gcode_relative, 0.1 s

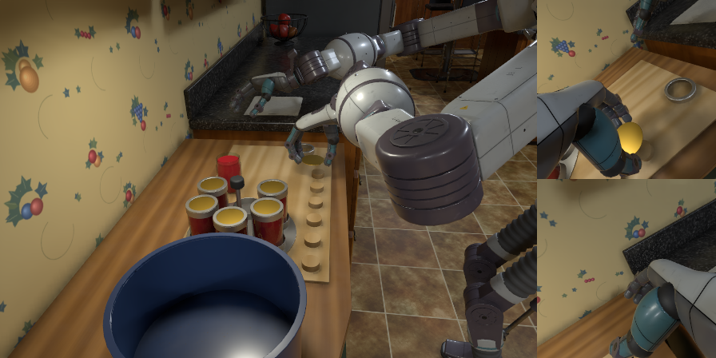R 870 23 130, 35 73 -58, 90 -43 0, 78, tips 22 9 153, 30 107 155, 6 107 155. L 591 171 69, 3 0 -100, -100 -5 -3, 58, tips 22 -17 154, 33 -96 155, 9 -96 155. Base. Camera 312 1083 551, 36 -79 -50, -92 -40 -4

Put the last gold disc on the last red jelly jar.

T1 G91 G1 X0.0 Y0.0 Z0.0 A0.0 B0.0 C0.0 S77.9
T2 G91 G1 X16.6 Y11.0 Z14.3 A0.0 B-0.1 C-1.0 S56.2
